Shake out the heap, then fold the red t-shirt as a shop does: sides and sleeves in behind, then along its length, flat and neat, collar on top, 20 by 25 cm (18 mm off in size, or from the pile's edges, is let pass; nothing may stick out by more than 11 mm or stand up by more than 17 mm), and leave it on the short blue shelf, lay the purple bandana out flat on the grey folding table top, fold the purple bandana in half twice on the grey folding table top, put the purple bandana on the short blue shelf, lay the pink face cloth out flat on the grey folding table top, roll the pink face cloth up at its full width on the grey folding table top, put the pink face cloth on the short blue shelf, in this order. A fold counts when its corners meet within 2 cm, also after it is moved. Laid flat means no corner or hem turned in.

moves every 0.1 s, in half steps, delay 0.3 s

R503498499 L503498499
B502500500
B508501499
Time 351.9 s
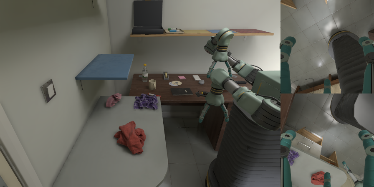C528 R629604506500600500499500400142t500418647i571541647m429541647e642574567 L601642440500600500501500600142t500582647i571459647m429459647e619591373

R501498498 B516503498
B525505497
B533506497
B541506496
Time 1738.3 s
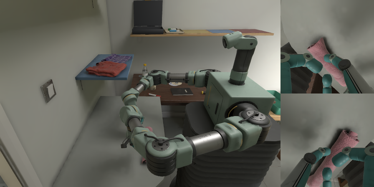C528 R498678456523597496597477492010t500500647i516510608m483509608e529611512 L498669407514599506401514509010t500500646i516490608m483490608e518604339

R527462467527496513500 L537462424507496524500
R534466462529498514500 L544466428508496523500
R541468459527498513500 L553470431506496522500
R545474456527498513500e484474430 L558474436506498522500
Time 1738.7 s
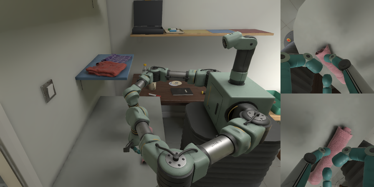C528 R499670454517598507598483491010t500500647i516510608m483509608e527603508 L499661395501599511400500508010t500500646i516490608m483490608e525601323

R548478453526498512500 L562478436506498522500
R548482453524496511500 L562480440507498520500
R544486458520498509500 L555486450506498515500
R536490467515498506500 L545490463505498512500
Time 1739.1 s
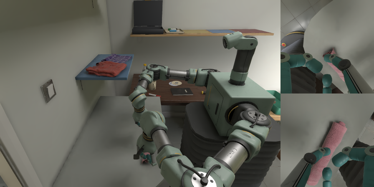C528 R504665447510597523599492490010t500500647i516510608m483509608e524597498 L506656382487598515401486506010t500500646i516490608m483490608e537600307

R523496483510500503500 L528494479
R512498495
hold
hold
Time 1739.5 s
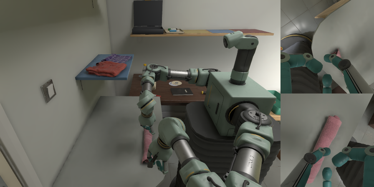C528 R511662440504593536600499491010t500500647i516510608m483509608e522593487 L515654373477595519403476504010t500500646i516490608m483490608e550600296

hold
hold
Rt500496502i501500504m499501504
Rt500476507i509504521m492505521
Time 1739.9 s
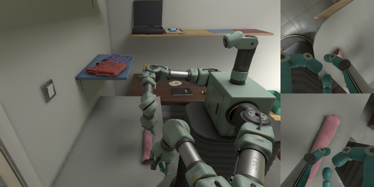C528 R513662439504593537600500491010t500500647i516510608m483509608e522593485 L516654372476595519403475503010t500500646i516490608m483490608e552600294

Rt500448508i529516537m471517537
Rt500431499i543525533m457525533
Ri545526516m456526516
Rt500468492
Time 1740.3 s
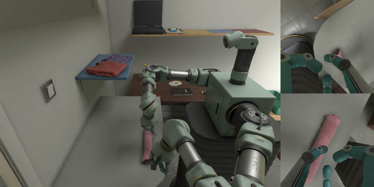C528 R513662439504593537600500491026t500485652i521512622m479512623e522593485 L516654372476595519403475503010t500500646i516490608m483490608e552600294

Rt500486495m487507498
hold
hold
Rt500504500i498499500m501500500
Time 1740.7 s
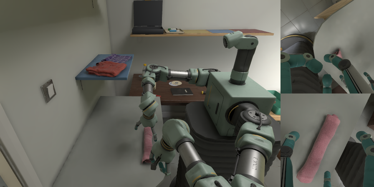C528 R513662439504593537600500491142t500422648i569539647m431540647e522593485 L516654372476595519403475503010t500500646i516490608m483490608e552600294

Rt500504500i490494504m510494504
Ri490494504
Rt500502500i490494503m510494503
Ri490494503m510494503
Ri490494502m510494502
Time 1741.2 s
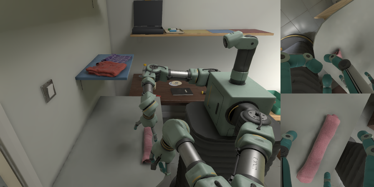C528 R513662439504593537600500491141t500421647i567539648m432539648e522593485 L516654372476595519403475503010t500500646i516490608m483490608e552600294

Ri490494502m510494502
Ri490494501m511494501
Ri490494501m511494501
Rt500499499i490494500m511494500
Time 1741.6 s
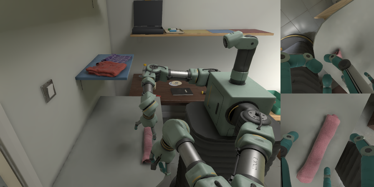C528 R513662439504593537600500491119t500424647i555531652m445532652e522593485 L516654372476595519403475503010t500500646i516490608m483490608e552600294

Rt500498500i490494500m510494500
Rt500498500i490494500m510494500
Rt500497500i490494499m510494499
Ri490495499m510494499
